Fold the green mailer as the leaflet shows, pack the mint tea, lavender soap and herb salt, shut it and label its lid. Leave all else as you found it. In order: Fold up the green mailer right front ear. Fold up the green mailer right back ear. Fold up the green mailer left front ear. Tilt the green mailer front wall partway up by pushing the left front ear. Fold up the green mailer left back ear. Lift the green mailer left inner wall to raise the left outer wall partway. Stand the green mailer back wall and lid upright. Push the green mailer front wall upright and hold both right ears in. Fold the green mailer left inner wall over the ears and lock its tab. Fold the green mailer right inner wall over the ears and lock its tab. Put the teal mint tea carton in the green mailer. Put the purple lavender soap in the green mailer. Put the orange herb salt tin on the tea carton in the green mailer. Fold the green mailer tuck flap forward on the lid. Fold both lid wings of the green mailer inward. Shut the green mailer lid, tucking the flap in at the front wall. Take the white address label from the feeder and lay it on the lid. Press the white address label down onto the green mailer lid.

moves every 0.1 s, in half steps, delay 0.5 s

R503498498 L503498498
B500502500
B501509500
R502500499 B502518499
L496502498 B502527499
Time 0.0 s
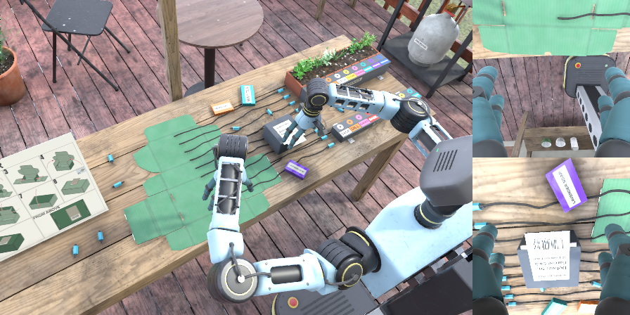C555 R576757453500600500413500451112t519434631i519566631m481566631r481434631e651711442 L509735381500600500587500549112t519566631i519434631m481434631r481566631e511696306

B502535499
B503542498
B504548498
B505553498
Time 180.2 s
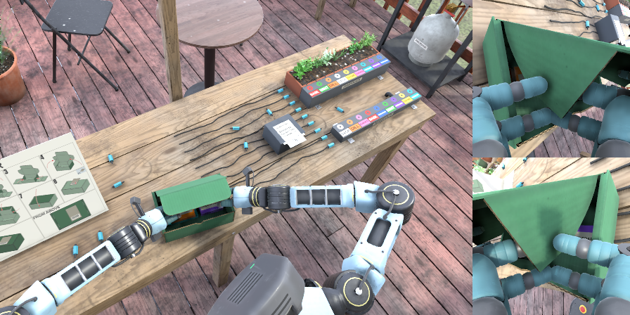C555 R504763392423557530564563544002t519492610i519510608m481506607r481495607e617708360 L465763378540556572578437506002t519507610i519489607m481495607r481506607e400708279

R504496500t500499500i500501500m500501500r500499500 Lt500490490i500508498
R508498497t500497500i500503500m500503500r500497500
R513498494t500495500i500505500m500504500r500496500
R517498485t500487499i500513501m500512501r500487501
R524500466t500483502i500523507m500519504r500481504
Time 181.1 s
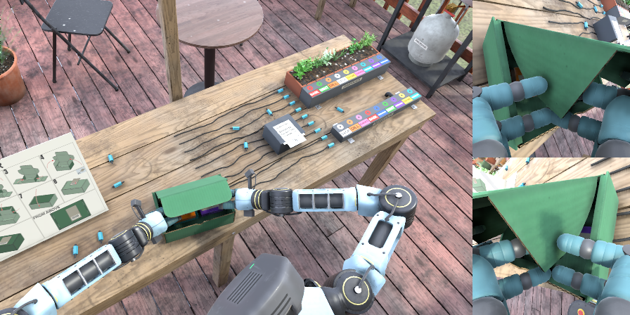C555 R505763391422555531563563546010t519488611i519514608m481509607r481491607e619710359 L465763378540555573578437505002t519507610i519489608m481495607r481506607e400709278

R581472524461510487500i500496497
R553462524458528482500i500498498
R523456518458544479500
R501452516461556475500
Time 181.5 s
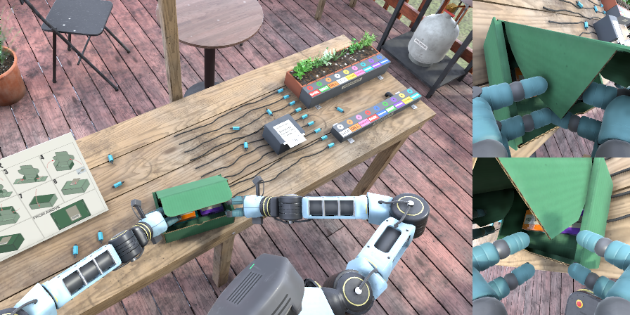C555 R513763384423557528563563546044t519472612i519532616m481526611r481474611e625710353 L465763378540555573578438505002t519507610i519489608m481495607r481506607e400709278

R492450514464562473500
R491450515465564475500e441436549
R491452515465564475500e435436548 Lt500489488i500507500
R491452515465564475500e429436545
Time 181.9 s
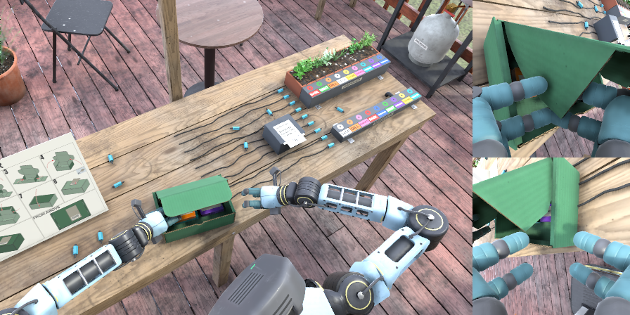C555 R526759388430569521571565525040t519472612i519528612m481527612r481473612e633709345 L465763378539555573578438505002t519507610i519489608m481495607r481506607e400709278

R490452514465562475500e421434540
R490452514465562475500e416438536
R489452516465562475500
R489454516465562475500
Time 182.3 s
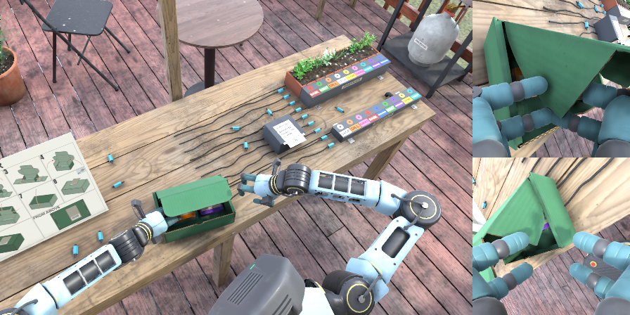C555 R525751391450583525582554483040t519472612i519528612m481527612r481473612e626702352 L465763378539555573578438505002t519507610i519489608m481495607r481506607e400709278

R488454515465562475500
R479456511465562475500
R465460505468560475500
R434474489476544480500
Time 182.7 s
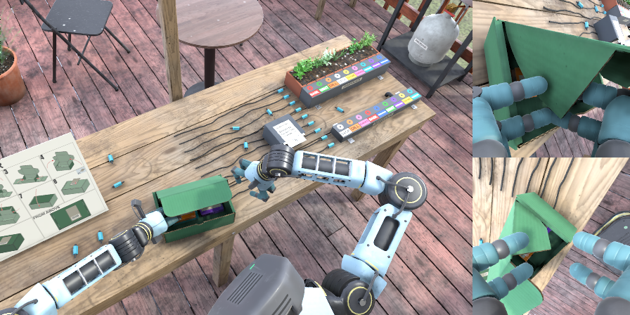C555 R524743393473594521575534443039t519472612i519528612m481527612r481473612e614690358 L465763378539555573578438505002t519507610i519489608m481495607r481506607e400709278

R405490472485526488500
R385504459494512494500
R379512453e389498496
R378516452e389502489
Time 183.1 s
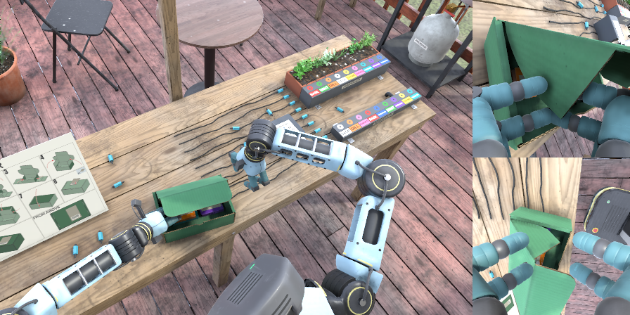C555 R522735396494600505550508414039t519472612i519528612m481527612r481473612e598683363 L465763378539556573578438505002t519507610i519489608m481495607r481506607e400709278

R383520453e394508486
R411534464
R443544477
R475538490
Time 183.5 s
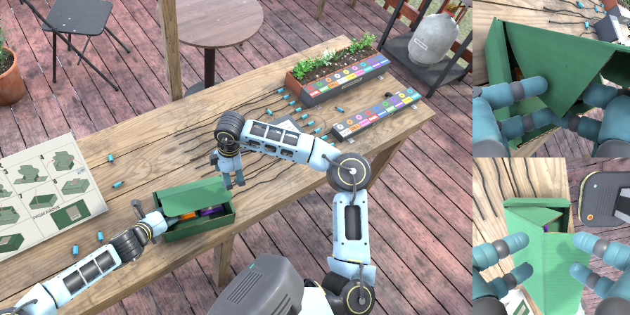C555 R505734391502600497535496406040t519472612i519528612m481527612r481473612e578680365 L465763378539556573578438505002t519507610i519489608m481495607r481506607e400709278

hold
R502506499
hold
hold
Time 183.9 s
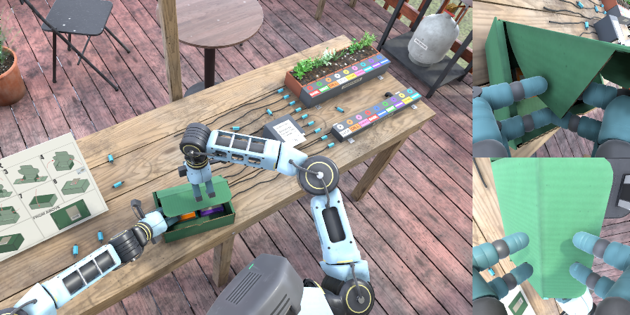C555 R487738384503600497535496406040t519472612i519528612m481527612r481473612e560681363 L465763377540555573578438505002t519507610i519489608m481495607r481506607e400709278

hold
hold
R503498501
R504498502
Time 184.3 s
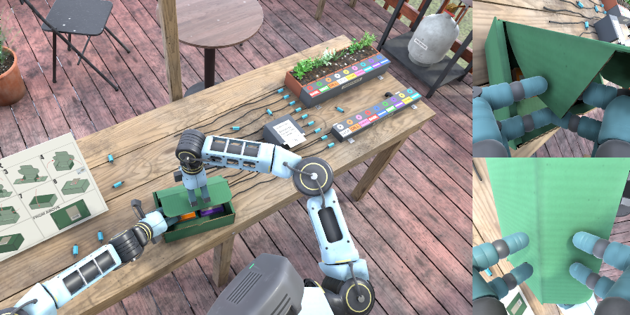C555 R485742383502600497535496406040t519472612i519528612m481527612r481473612e557683363 L465763378539556573578438505002t519507610i519489608m481495607r481506607e400709278

hold
hold
R503500498
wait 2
Lt500494494i500503500m500504497r500496497
L501500497t500501500i500500499m500499500r500499500
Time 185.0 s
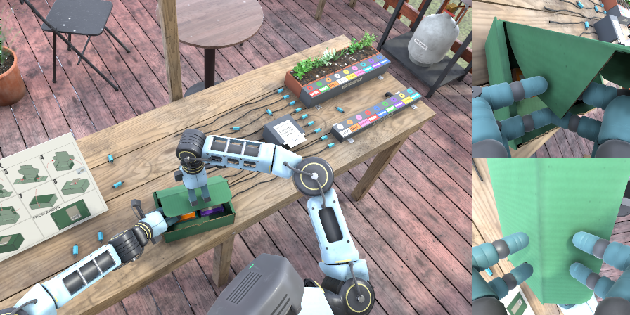C555 R485742384502600497535497406040t519472612i519528612m481527612r481473612e557683363 L465763378539555573578438505002t519507610i519489608m481495607r481506607e400709278

L499500494t500502500i500498500m500498500r500502500
L497500492t500504500i500495501m500496500r500504500
L498498485t500511499i500489501m500490500r500510500
L501498478t500518501i500475509m500481504r500519504
L508498460500502500500t500517502i500474509m500483504r500517504
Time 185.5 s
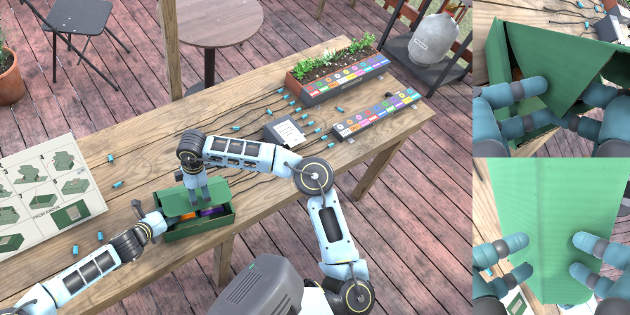C555 R485742384502600497535497406039t519472612i519528612m481527612r481473612e558683363 L465763378540555573578438505002t519507610i519489608m481494607r481506607e400709278

L508500441498504501500t500510501i500481507r500513503
L490498431492506498500t500503501i500500499m500494502r500506502
Rm500501500 L461494435485508495500i500506495m500497501r500503501e497488424
L433492453477510493500e498498426
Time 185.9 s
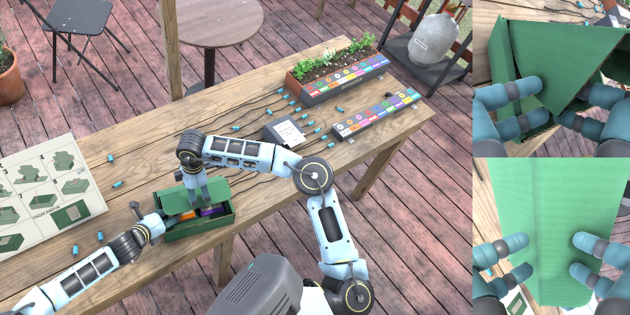C555 R485742384502600497535497406039t519472612i519528612m481527612r481473612e558683363 L464763376540555573578437505017t519515610i519482608m481488608r481512608e400710277

L415488473474514493500
L411482509475516497500i500501499
L417476552477516505500
L425478587480514513500
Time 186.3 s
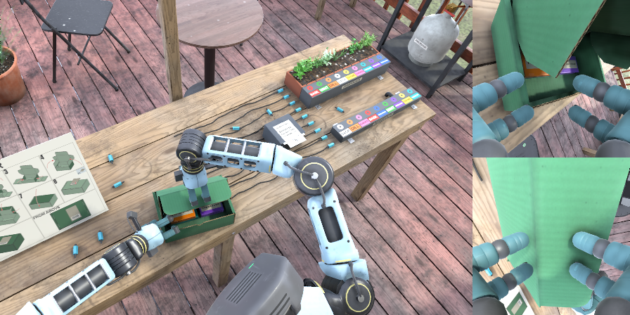C555 R485742384502600497535496406039t519472612i519528612m481527612r481473612e558683363 L463763366542557571578437505044t519528612i519467616m481473612r481527612e398710268

L429480606481512519500
Rm500501501 L441492613479508523500
L452508615478504528500e543470648
L466530618475496532500e562476655
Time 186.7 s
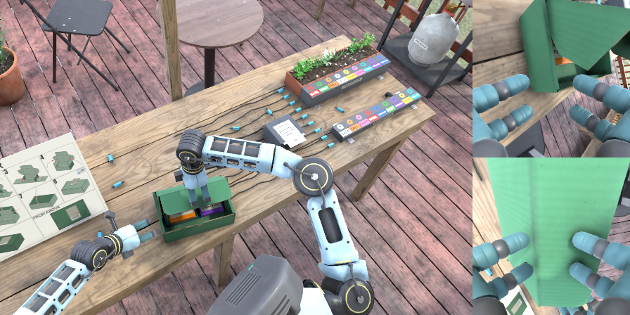C555 R485742383502600497535497406039t519472612i519528612m481527612r481473612e558684363 L448762363548565559577436508039t519528612i519472612m481473612r481527612e398710258

L477546618474490538500e582486657
L496556614472486539500e604500654
L516560608477486538500
L550552591483490529500
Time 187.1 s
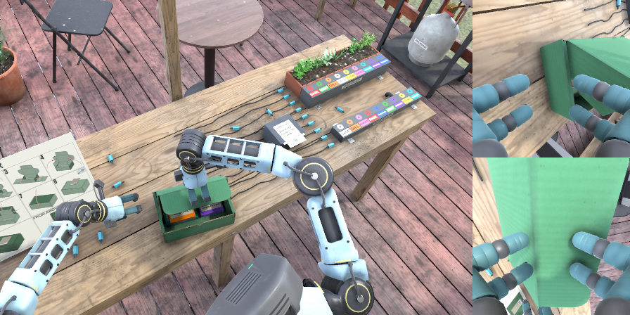C555 R485742384502600497535497406039t519472612i519528612m481527612r481473612e558684363 L436760381545577546583445510039t519528612i519472612m481473612r481527612e400706277

L585542567
L611534549
L622530537
L614526523502498503500
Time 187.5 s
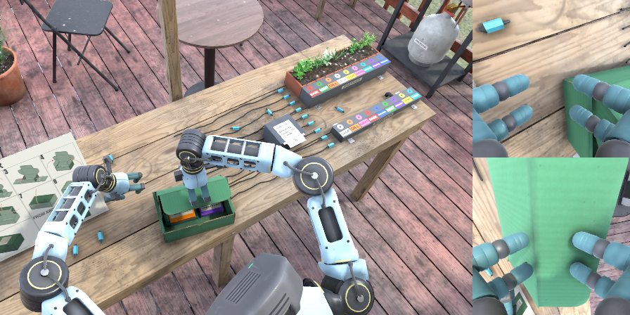C555 R485742384502600497535497406039t519472612i519528612m481528612r481473612e558683363 L431769400527591533591465521039t519527612i519472612m481472612r481527612e413703304

L595522504
L563514491
L531506490
hold
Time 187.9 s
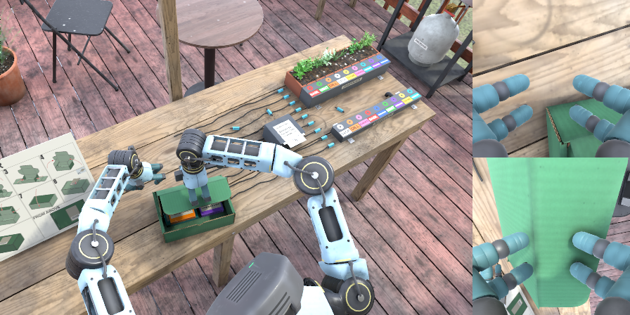C555 R485742384502600497535497406039t519472612i519528612m481528612r481473612e558683363 L445776412517595528594476526039t519527612i519472612m481472612r481527612e431707321

hold
hold
hold
hold
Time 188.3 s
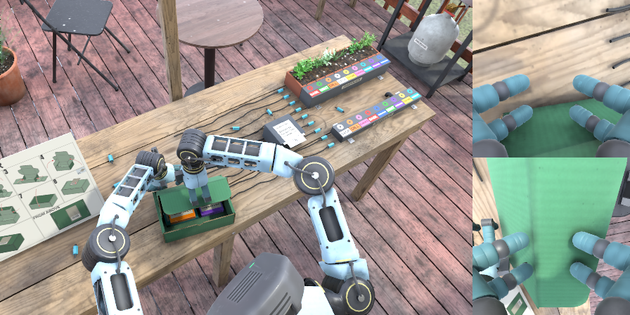C555 R485742384502600497535497406039t519472612i519528612m481528612r481473612e558683363 L461780414515595529594477526039t519528612i519472612m481472612r481527612e438708325

L502496499
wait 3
R503516493501504502500 L505498492
R504532491507508503500 L508498490
R505544490515508505500m500500499
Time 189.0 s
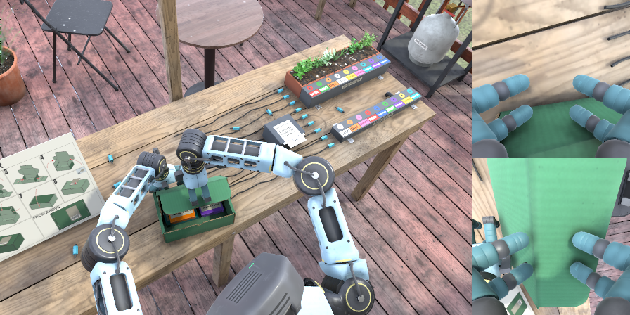C555 R485742384502600497535497406039t519472612i519528612m481528612r481473612e558683363 L461780414516595529594477526039t519528612i519472612m481472612r481527612e438708325

R504546491527504509500
R505548492538500512500
R503550493546500516500t500501499
R502544499548500517500m500501500 L501498497500500500500
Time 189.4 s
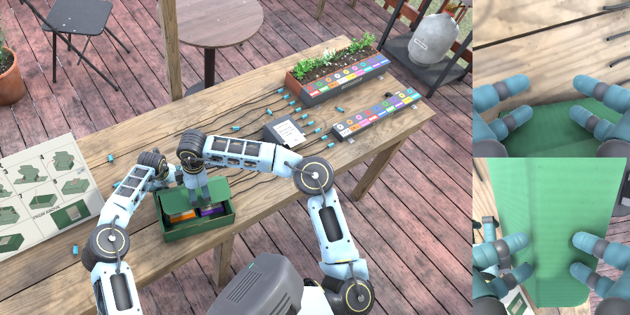C555 R485742384501600497535497406039t519472612i519528612m481528612r481473612e558683364 L461780414516595529594477526039t519527612i519472612m481472612r481527612e438708325

R499536503548500517500
R499528503546498516500m500501501r500499501
R500524500542498514500e483472477
R501526494535500511500m500502501e477478479 Lm500499500
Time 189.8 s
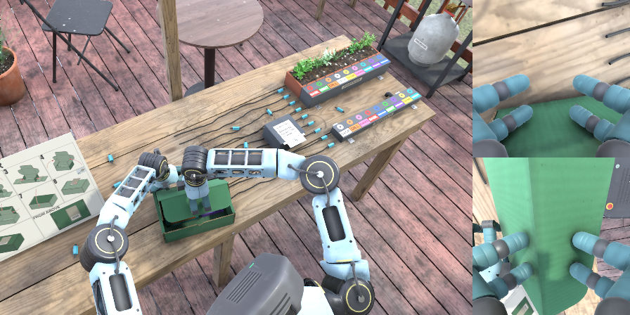C555 R485750383497599511531511406039t519472612i519528612m481527612r481473612e562682364 L462780413516594529594477526039t519528612i519472612m481472612r481527612e438708325

R503528489528500511500t500499501e475486483
R504522491518500505500
hold
Rm500502501r500501499
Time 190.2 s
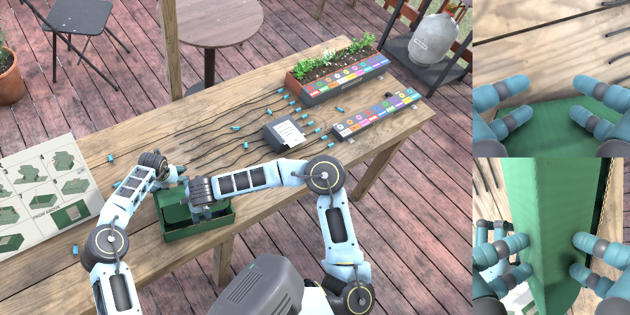C555 R485757383487591539529541414038t519473612i519528612m481527611r481472612e563677361 L462780413516595528594476526039t519528612i519472612m481473612r481527612e438708325

Ri500501501
hold
R500502500m500502501
R501514497503500501500 L499498498
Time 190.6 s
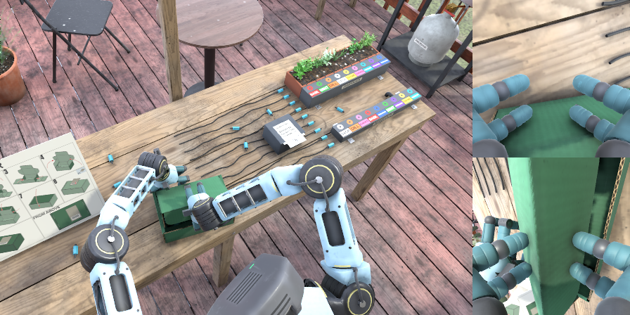C555 R485761382481582554526558423039t519472612i519527612m481527612r481472613e560674358 L462780413516595528594476526039t519528612i519472612m481472612r481527612e438708325

R503526493 L497498499500498500500
R504534491496500498500
R504534488487500494500 L499500498
R505526485469500489500t500501499
R507516481453502485500i500499499m500500499
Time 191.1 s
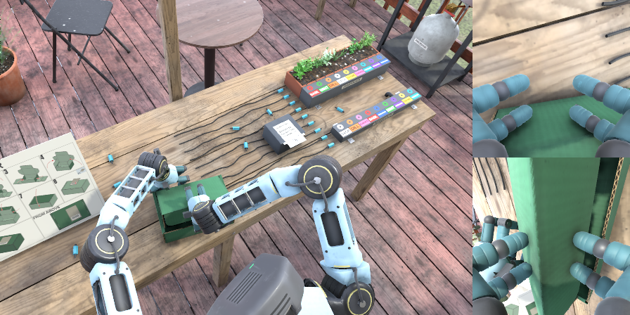C555 R485761382481581555526558423040t519472612i519528612m481528612r481472612e559673358 L462780413516595528594476526039t519528612i519472612m481472612r481527612e438708325

R507514481443500481500m500499499
R505520482444500483500
R505524485455500485500 L501496497
R504524488468500490500
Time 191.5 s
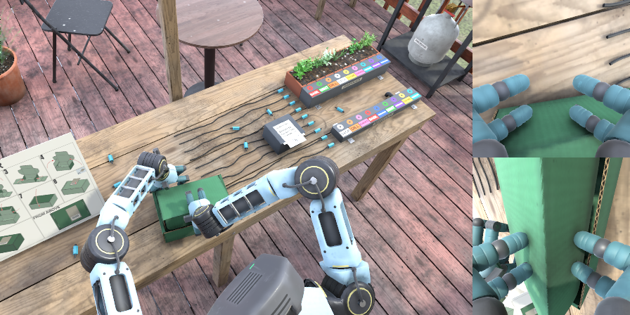C555 R486766380481582554527557422041t519472612i519529613m481529613r481473612e558676359 L462780413516595529594476526039t519528612i519472612m481472612r481527612e438708325

R502520492 L505504497
R501518494491500496500t500500501r500499501 L507508496
R502522496t500499501 L482472502
L449428506
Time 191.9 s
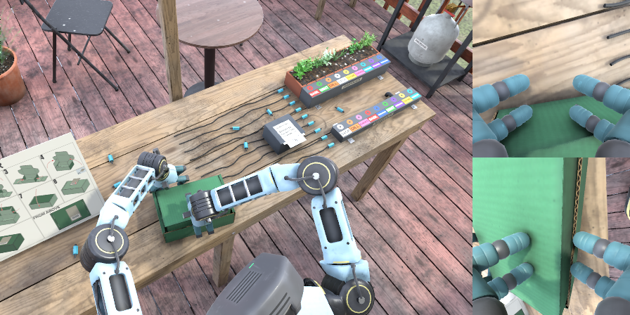C555 R487769377491596528531529410039t519473612i519528612m481528612r481473612e561682363 L462780413516595528593476527039t519528612i519472612m481472612r481527612e438708325

R497470499 L422404497501500502500
R499424498 L417408477
R526414496 L435414453499502491500
R564436488e568458495 L464414431496502479500e430458440
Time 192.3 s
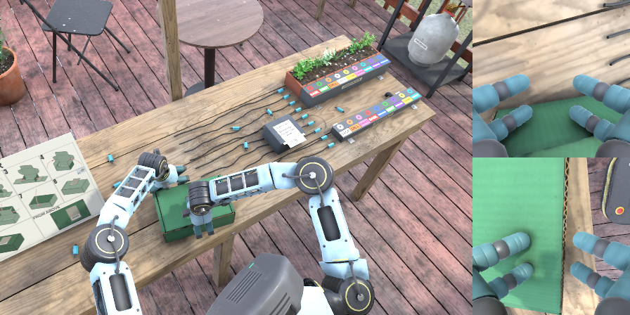C555 R488773376495599514532515406039t519473612i519528612m481528612r481473612e560687366 L462780413516595529593476527039t519528612i519472612m481472612r481527612e438708325

R598464483e594464495 L504426412494504464500e425468434
R610478483e602472493 L537440404492506453500
R577488487 L553450401491508449500
R532496494 L549454405490508450500
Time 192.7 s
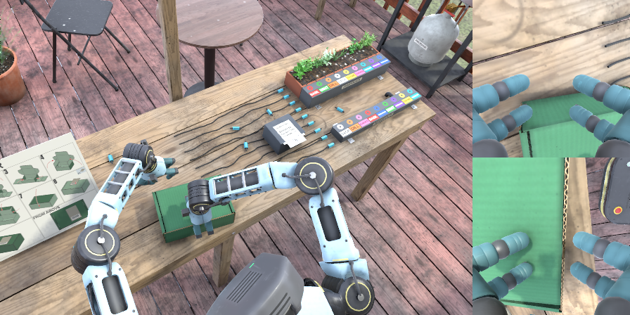C555 R487770376496599513532514406040t519472612i519528612m481528612r481472612e561686365 L451768413515595529594477526039t519528612i519472612m481472612r481527612e433703322

R502500499 L533466432492506465500
L515482464494502480500
hold
hold
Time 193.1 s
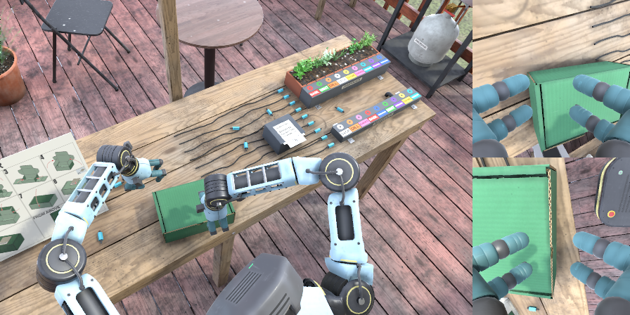C555 R501761373495599514532515406040t519472612i519528612m481528612r481472613e575679364 L449754400532591527589461525039t519528612i519472612m481472612r481527612e419696310

hold
hold
hold
R499500498 L502502496
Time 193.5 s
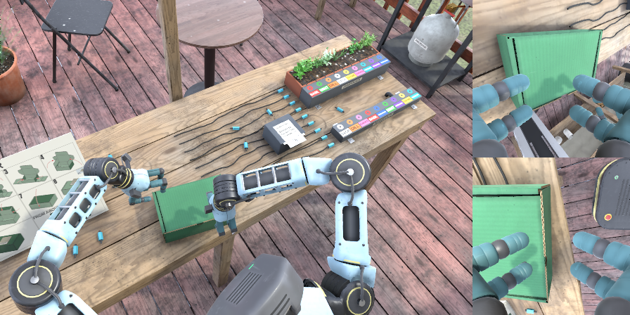C555 R504761373496599513532514406040t519472612i519528612m481528612r481472613e579679364 L456748387552582522579443525039t519528612i519472612m481472612r481527612e411698300

L503502498
R501500497
hold
hold
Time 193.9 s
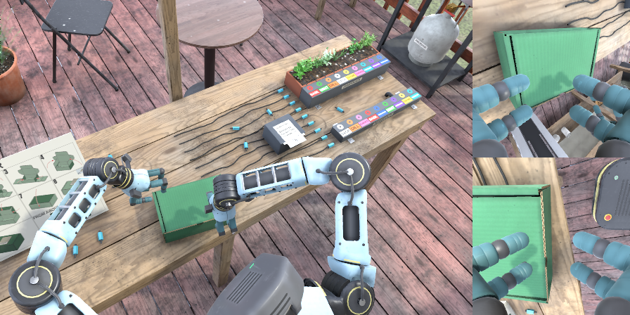C555 R504761373496599513532514406040t519472612i519528612m481528612r481472613e578679364 L456748387553582521578443525039t519528612i519472612m481472612r481527612e411698300

Rt500499502i500502502m500501502r500499502
Rt500490510i500510510m500510510r500490510
Rt500477517i500524517m500524517r500477517
Rt500469515i500532516m500532516r500468516
